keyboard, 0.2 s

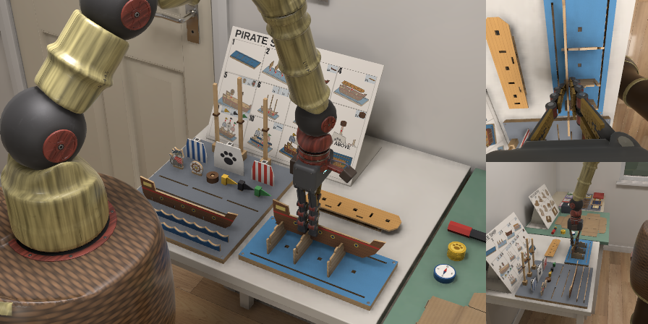R 128 1149 1336, 0 100 0, -51 0 -86, 12. Base. Camera 1207, -1 59 81, 100 2 0

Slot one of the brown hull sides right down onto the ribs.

> d4 r8 s1
